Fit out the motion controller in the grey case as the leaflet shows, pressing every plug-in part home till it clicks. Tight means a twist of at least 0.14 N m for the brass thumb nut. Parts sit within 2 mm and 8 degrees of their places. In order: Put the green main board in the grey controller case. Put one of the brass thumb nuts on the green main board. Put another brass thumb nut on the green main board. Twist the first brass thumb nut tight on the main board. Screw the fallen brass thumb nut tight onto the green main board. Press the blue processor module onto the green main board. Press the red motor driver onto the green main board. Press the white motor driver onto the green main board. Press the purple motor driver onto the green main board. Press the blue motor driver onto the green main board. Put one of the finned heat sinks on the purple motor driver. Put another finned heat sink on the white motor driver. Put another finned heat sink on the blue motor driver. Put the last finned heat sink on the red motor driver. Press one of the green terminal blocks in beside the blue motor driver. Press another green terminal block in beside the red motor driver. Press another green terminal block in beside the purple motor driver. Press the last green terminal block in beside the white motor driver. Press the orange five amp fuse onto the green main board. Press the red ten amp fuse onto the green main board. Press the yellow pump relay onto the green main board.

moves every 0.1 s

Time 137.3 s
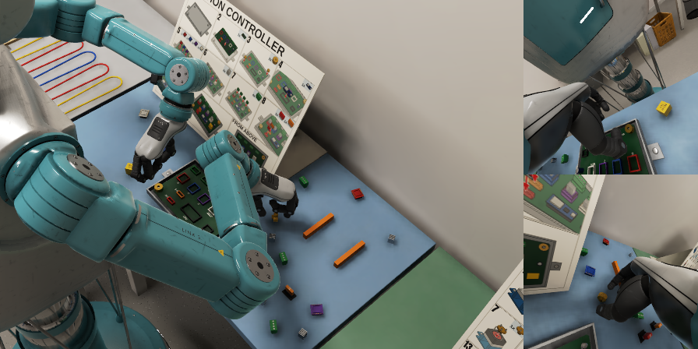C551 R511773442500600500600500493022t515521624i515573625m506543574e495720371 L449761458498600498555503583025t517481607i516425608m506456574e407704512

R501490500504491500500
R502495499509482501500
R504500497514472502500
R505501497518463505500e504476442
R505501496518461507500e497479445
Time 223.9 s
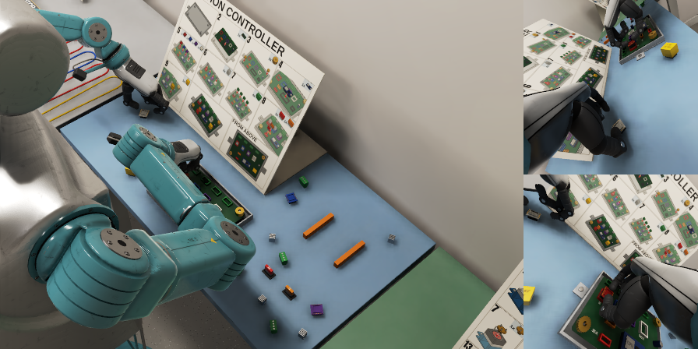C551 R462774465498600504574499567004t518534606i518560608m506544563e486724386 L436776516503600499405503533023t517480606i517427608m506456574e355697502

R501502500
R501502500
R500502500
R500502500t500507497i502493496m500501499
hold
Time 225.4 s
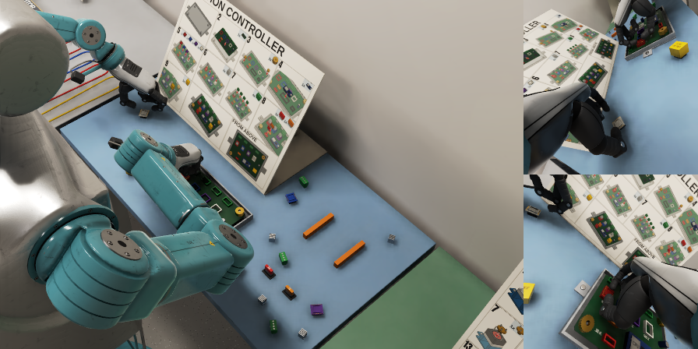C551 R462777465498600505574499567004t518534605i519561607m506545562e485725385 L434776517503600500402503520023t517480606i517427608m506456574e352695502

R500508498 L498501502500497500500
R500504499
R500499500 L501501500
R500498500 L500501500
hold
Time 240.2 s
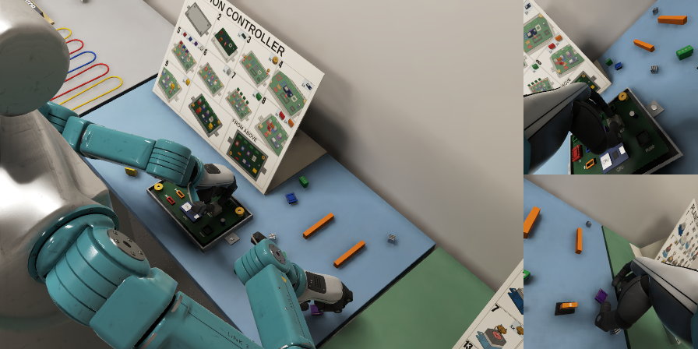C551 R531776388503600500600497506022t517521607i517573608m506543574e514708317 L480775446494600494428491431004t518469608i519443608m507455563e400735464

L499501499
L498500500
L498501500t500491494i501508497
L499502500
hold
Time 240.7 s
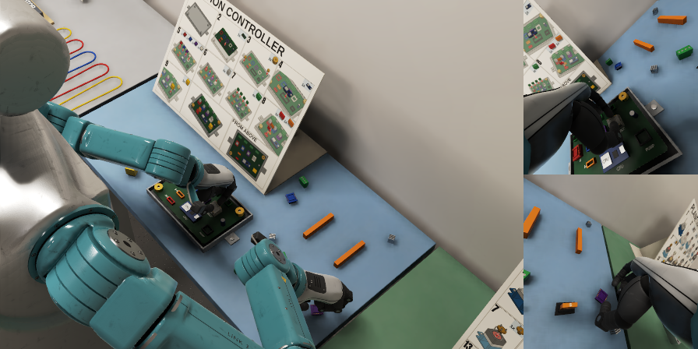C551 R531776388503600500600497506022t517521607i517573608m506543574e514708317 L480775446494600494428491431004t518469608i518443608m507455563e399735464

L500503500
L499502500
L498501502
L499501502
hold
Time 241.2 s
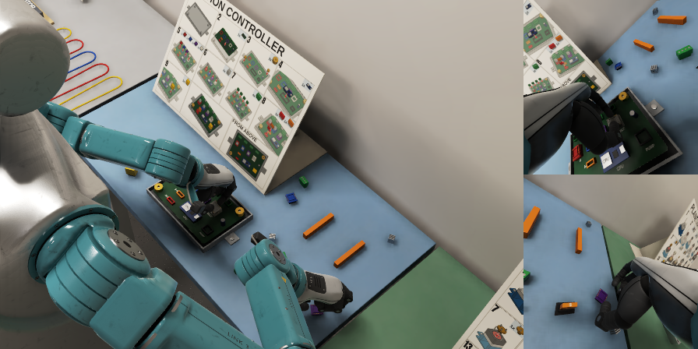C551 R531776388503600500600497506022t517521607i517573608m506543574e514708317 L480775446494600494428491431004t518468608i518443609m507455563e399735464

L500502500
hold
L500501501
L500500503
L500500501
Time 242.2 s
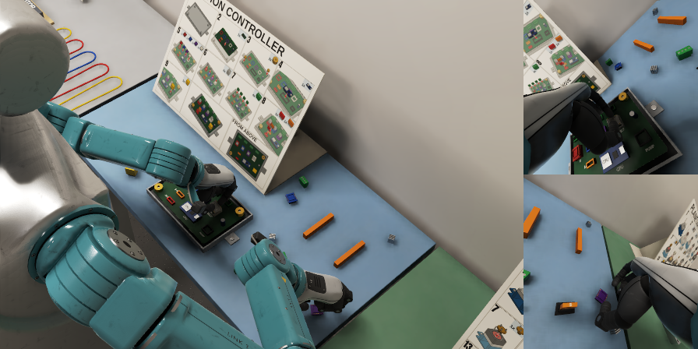C551 R531776388503600500600497506022t517521607i517573608m506543574e514708317 L480774446494600494428491431004t518468607i518442610m507455563e400735464

L501501502
L502500502
hold
L501499501t499493495i502509494
hold
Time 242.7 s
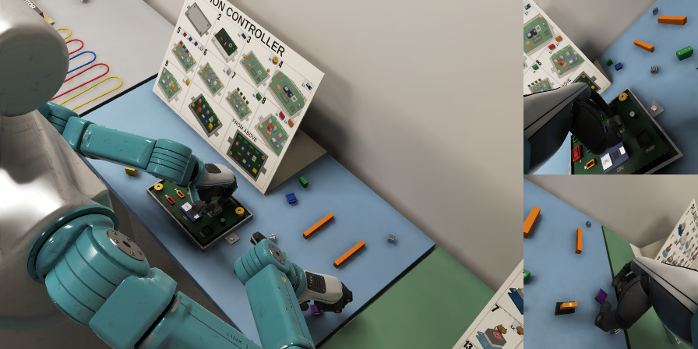C551 R531776388503600500600497506022t517521607i517573608m506543574e514708317 L480774446493600494428491431004t517467607i518442610m507455563e400735464

L500500500
L500501500
hold
L501502500
hold
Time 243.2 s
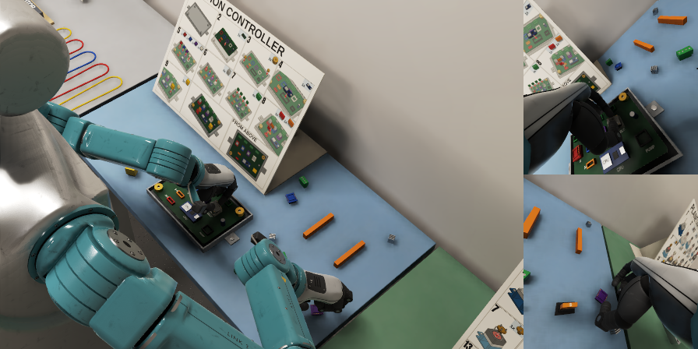C551 R531776388503600500600497506022t517521607i517573608m506543574e514708317 L480774446494600494428491431004t517467607i518442610m507455563e400735464

L501502501
L500502501
Lt500494496i502510494
L500501500
hold
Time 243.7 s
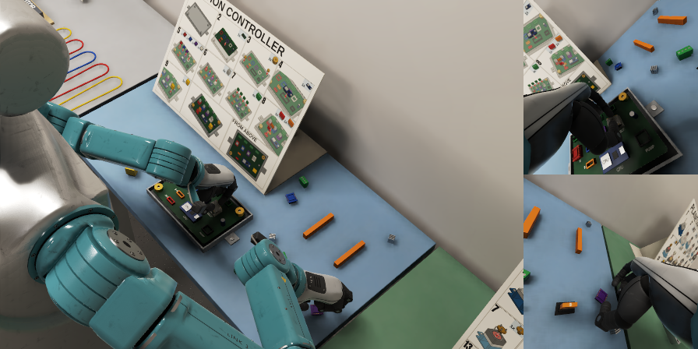C551 R531776388503600500600497506022t517521607i517573608m506543574e514708317 L480775446494600494428491431004t517467607i518442609m507455563e400735464

L500502500
hold
L500500499
L501500499
hold
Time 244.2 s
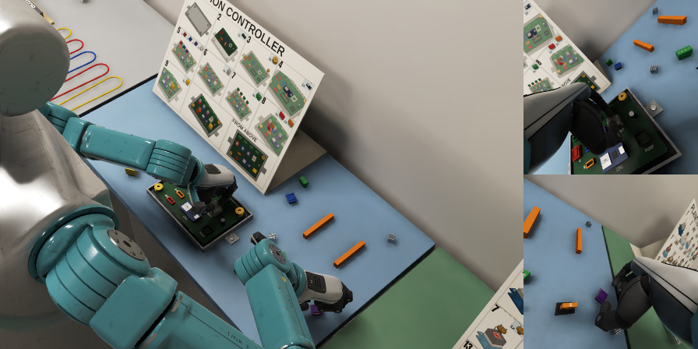C551 R531776388503600500600497506022t517521607i517573608m506543574e514708317 L480775446494600494428491431004t517467607i518442609m507455563e400735464

L500498499
L499498500
hold
L500502500
hold
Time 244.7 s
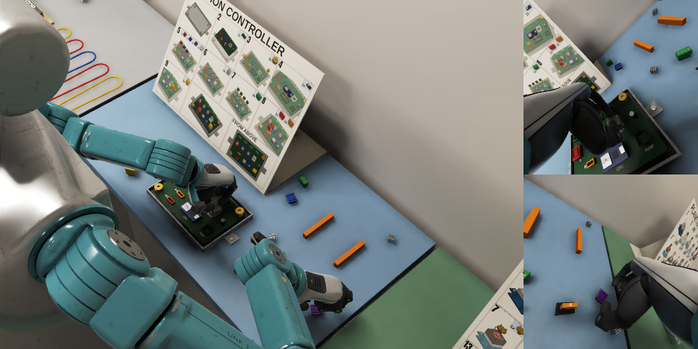C551 R531776388503600500600497506022t517521607i517573608m506543574e514708317 L480774446494600494428491431004t517467607i518442609m507455563e400735464

L500502500
L500502500
L499503500
L499503500
L499503500
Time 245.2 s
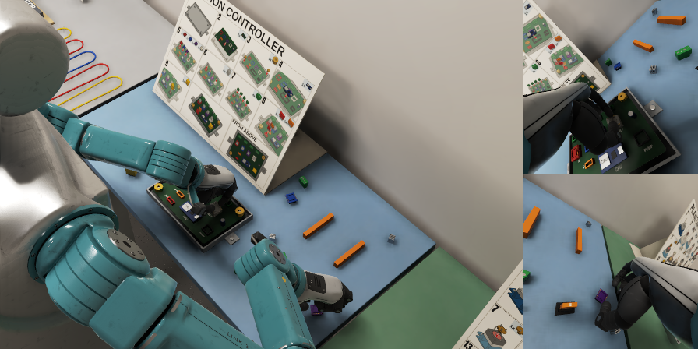C551 R531776388503600500600497506022t517521607i517573608m506543574e514708317 L480775445494600494428491431004t517468607i518442609m507455563e399735464

hold
hold
hold
L499502500500499500500
hold
hold
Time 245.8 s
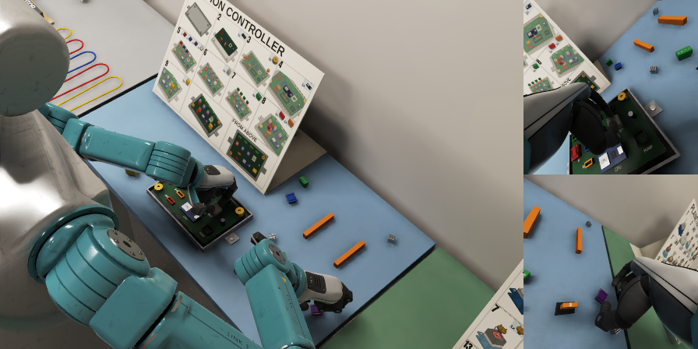C551 R531776388503600500600497506022t517521607i517573608m506543574e514708317 L480775445495600494429492431004t517468607i518442609m507455563e399735463

L499502500500500500500
L500500500
L499500499
L499500500
L499499501
L499499501
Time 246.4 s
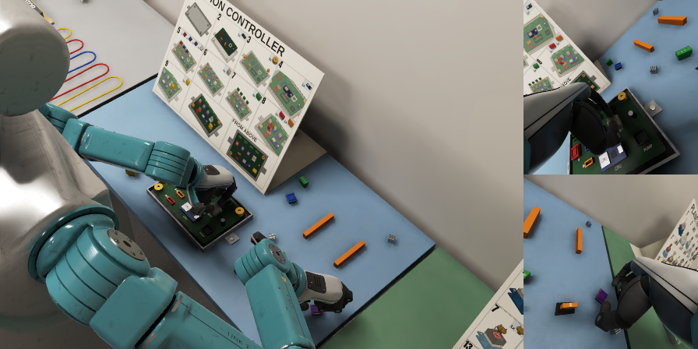C551 R531776388503600500600497506022t517521607i517573608m506543574e514708317 L480775445495600494428492431004t517468607i518442609m507455563e399735463

hold
L500502500
hold
L500503500
hold
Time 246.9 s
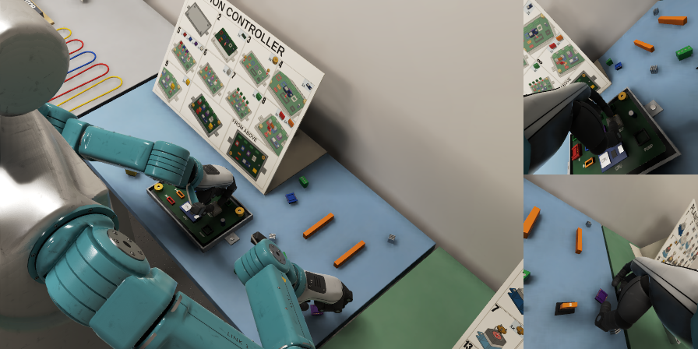C551 R531776388503600500600497506022t517521607i517573608m506543574e514708317 L480775446495600494428492431004t517468607i518442609m507455563e399735463

L500501501
L502500501
hold
L501499500
L501499500
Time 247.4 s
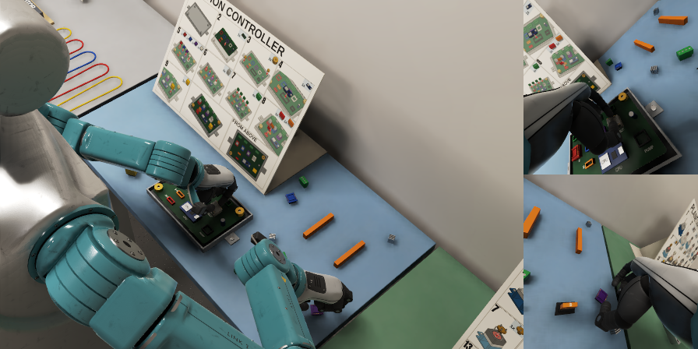C551 R531776388503600500600497506022t517521607i517573608m506543574e514708317 L480775446494600494429492431004t517468607i518442609m507455563e399735463

hold
L501501500
hold
L500502500
hold
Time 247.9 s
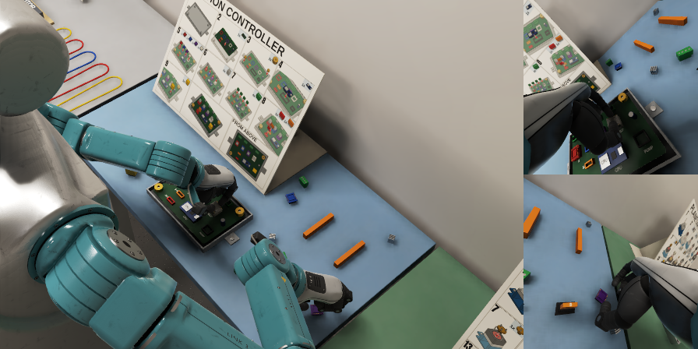C551 R531776388503600500600497506022t517521607i517573608m506543574e514708317 L480775446495600494429492431004t517468607i518442609m507455563e399735463

L501502500
hold
L501501499
L500500499
hold
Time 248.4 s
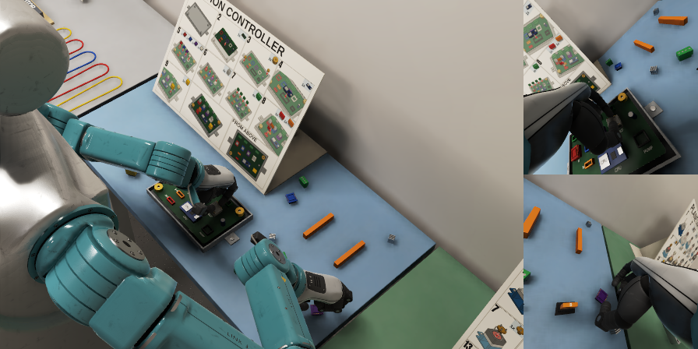C551 R531776388503600500600497506022t517521607i517573608m506543574e514708317 L480775445495600494429492430004t517468607i518442609m507455563e399735463

L500501499t501494497i502510494
L500502499
L500502500
L500502499
L500502498
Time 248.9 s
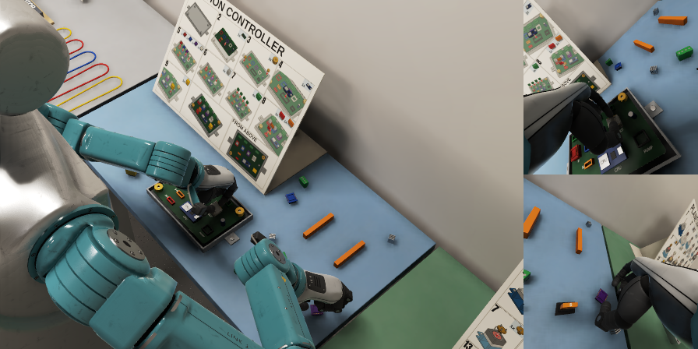C551 R531776388503600500600497506022t517521607i517573608m506543574e514708317 L480775446495600494429492431004t517468608i518442608m507455563e399735463

L499500497
L499500499
L500501500
hold
L500502500
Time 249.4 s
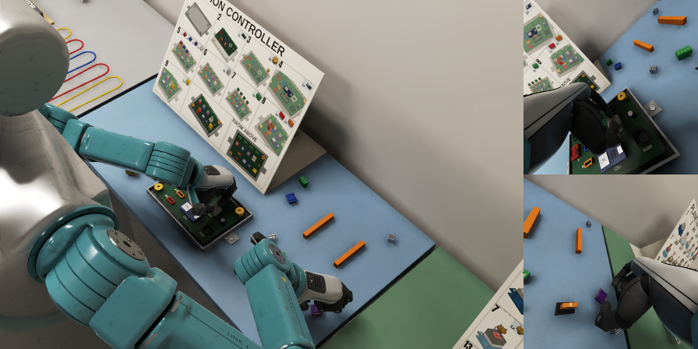C551 R531776388503600500600497506022t517521607i517573608m506543574e514708317 L480775445495600494428492431004t517468608i518442608m507455563e399735463

hold
hold
L499501500
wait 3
L499502500
hold
hold
L498501501
hold
L499501501
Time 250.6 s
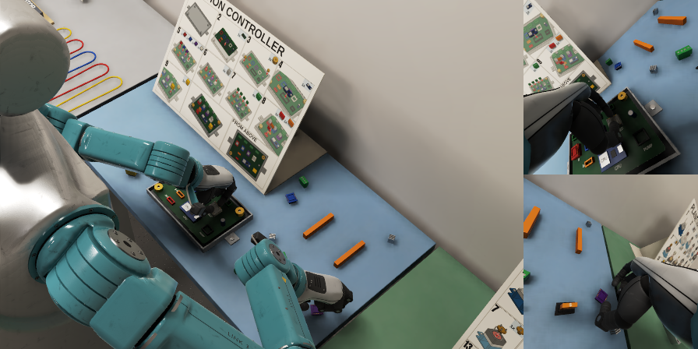C551 R531776388503600500600497506022t517521607i517573608m506543574e514708317 L480775445495600494428492431004t518468608i518443608m507455563e399735463

L500502501t500493495i502509495
hold
L499502501
L500501502
L500501503
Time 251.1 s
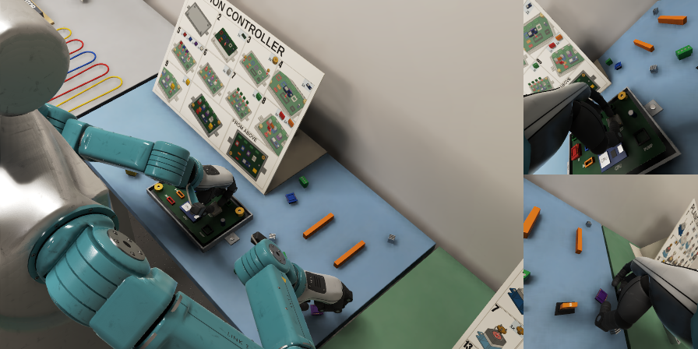C551 R531776388503600500600497506022t517521607i517573608m506543574e514708317 L480775446495600494428492431004t518468608i519443608m507455563e399735463

L500500503
L501499503
L501499502
L501501500
hold
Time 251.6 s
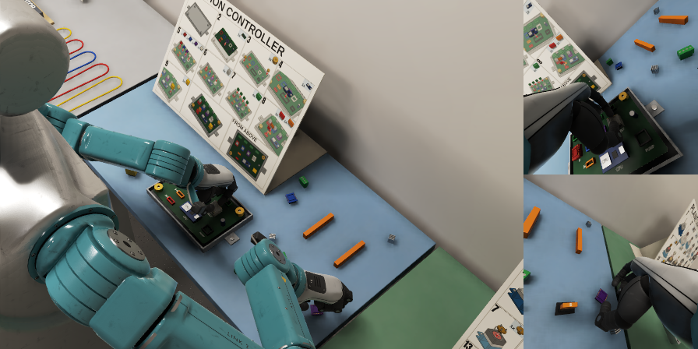C551 R531776388503600500600497506022t517521607i517573608m506543574e514708317 L480775446494600494428492431004t518468608i519443608m507455563e399735463

L501502500
L500502500
L501501501
L502500500
hold
L501501500
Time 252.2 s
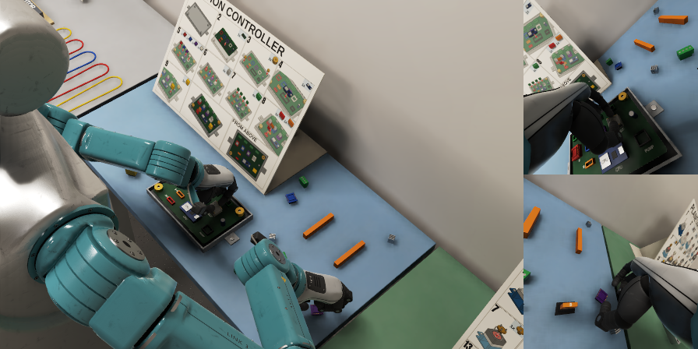C551 R531776388503600500600497506022t517521607i517573608m506543574e514708317 L480775446494600494429492431004t518468608i519443608m507455563e399735463

L500501500
L500502500
hold
L502501500
L502500499
L501500499
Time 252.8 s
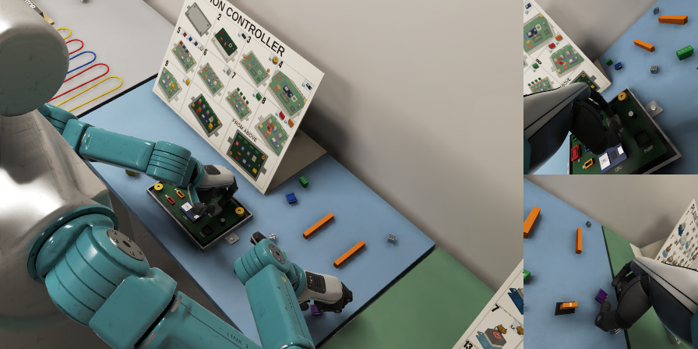C551 R531776388503600500600497506022t517521607i517573608m506543574e514708317 L480775446494600494429492431004t518468608i519442608m507455563e399735463

L500501500
hold
L500502500
hold
L502501499
L501500499
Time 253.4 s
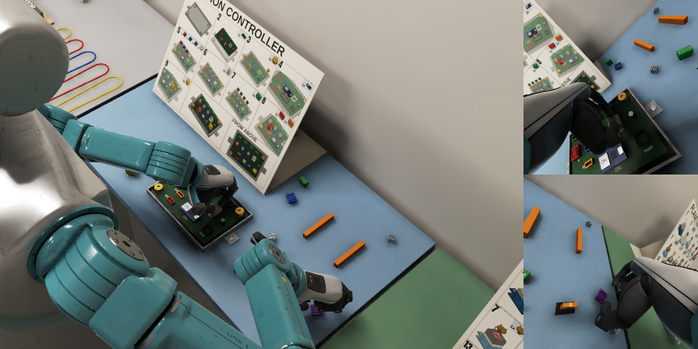C551 R530776388503600500600497506022t517521607i517573608m506543574e514708317 L480775446494600494429492430004t518468608i519442608m507455563e399735463

L500501499
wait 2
L500502499
hold
L501500498
L500500498
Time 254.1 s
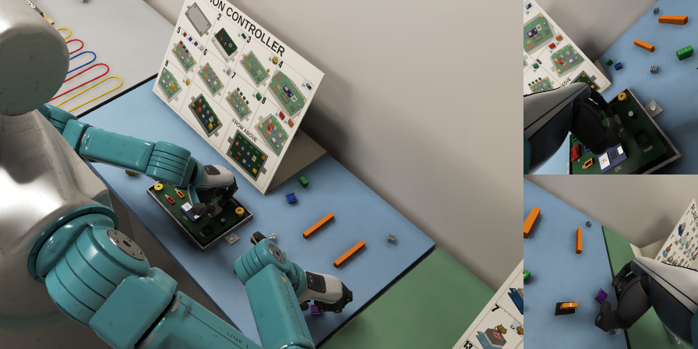C551 R531776388503600500600497506022t517521607i517573608m506543574e514708317 L480775446495600494429492430004t518468607i519442608m507455563e399736463

L500501499
L500502499
L500502499
L500503499
L500502498t500492495i501509496
L500501498
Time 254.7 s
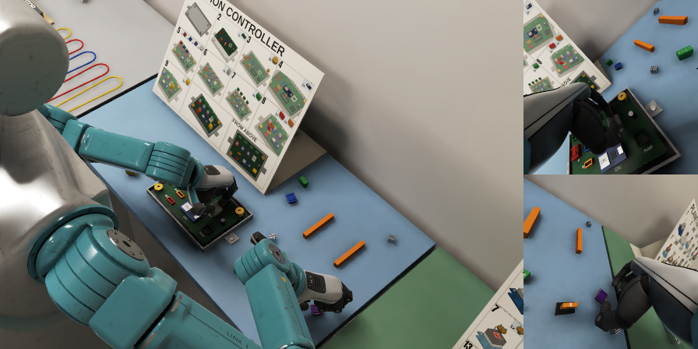C551 R531776388503600500600497506022t517521607i517573608m506543574e514708317 L480775446495600494429492430004t518468607i519442608m507455563e399736463

hold
L499501499
hold
hold
hold
L500500500
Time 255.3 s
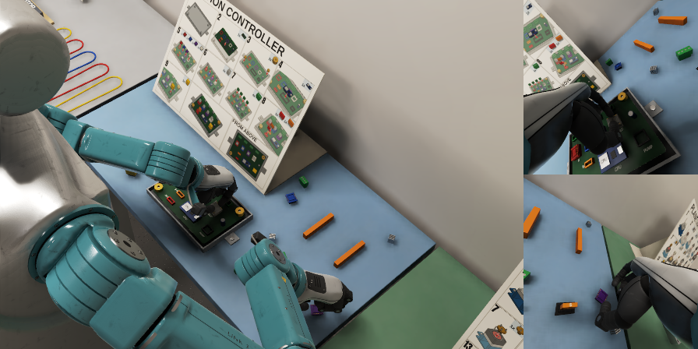C551 R531776388503600500600497506022t517521607i517573608m506543574e514708317 L480775445495600494429492431004t518468607i519442609m507455563e399736463

hold
L499500502502500502500
L498500505504499504500
L498502505503499504500
L499504503
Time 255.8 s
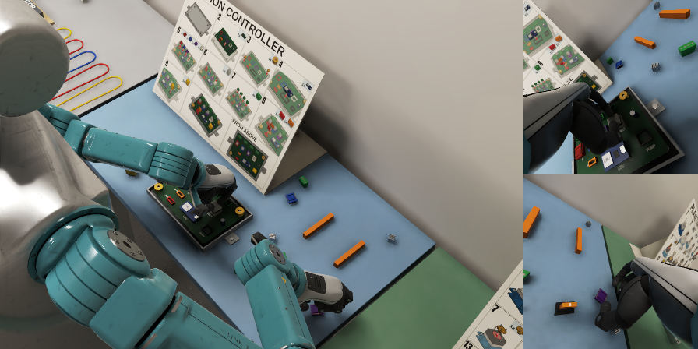C551 R531776388503600500600497506022t517521607i517573608m506543574e514708317 L480775446491600497429491430004t518468607i519442609m507455563e401735462

L499505502
L499506503
hold
hold
L499504504
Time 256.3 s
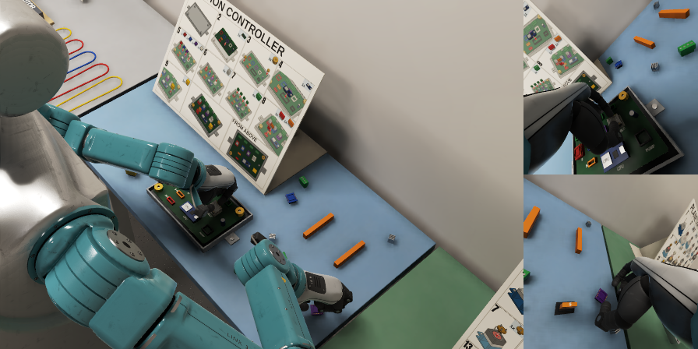C551 R531776388503600500600497506022t517521607i517573608m506543574e514708317 L480775446491600497429492430004t518468608i519443608m507455563e401735462

L499503504
L498503505
hold
L497504504
L497504502
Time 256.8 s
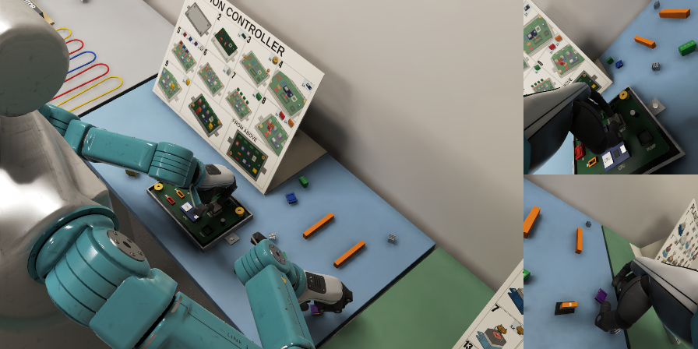C551 R531776388503600500600497506022t517521607i517573608m506543574e514708317 L479775446491600497429492430004t518468608i519443608m507455563e401735462

L499504500
L500505500
L501505502
L501504504
L499504505
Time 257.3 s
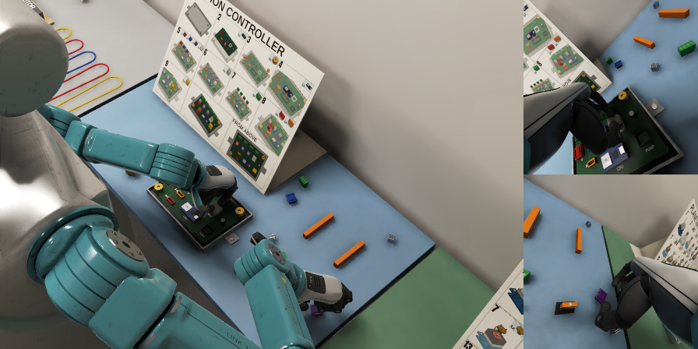C551 R530776388503600500600497506022t517521607i517573608m506543574e514708317 L480775446491600497429491430004t518468608i519443608m507455563e401735462

L498505505
L498505504
hold
L498505503
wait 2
L498503503
L498501503
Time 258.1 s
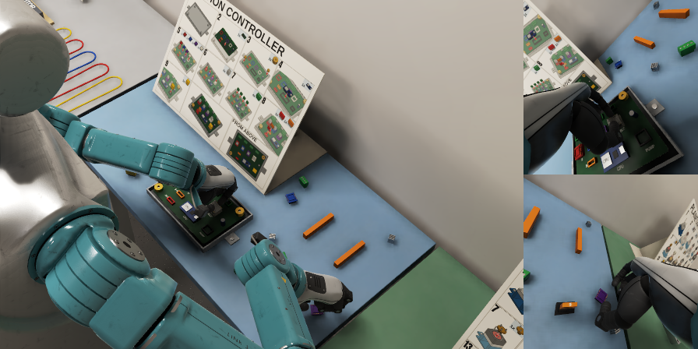C551 R531776388503600500600497506022t517521607i517573608m506543574e514708317 L480775446491600497429492430004t518468608i519443608m507455563e401735462

L498501503498500499500
L499501503496500498500
L499503502
L499504502
L499505502
